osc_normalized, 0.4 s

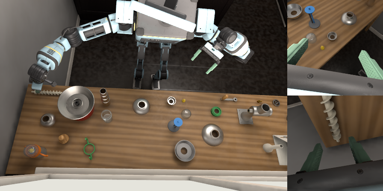R 493 -746 904, 1 -36 -93, 100 0 1, 57. L 378 211 1084, 54 -53 -65, -78 -61 -14, 110. Base. Camera 943 -190 2013, -36 7 -93, -2 100 9

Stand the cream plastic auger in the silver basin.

[0.004, -0.063, -0.271, 0.001, 0.002, 0.013, -0.04, 0.000, 0.000, 0.000, 0.000, 0.000, 0.000, -1.00, 0.000, 0.000, 0.000]
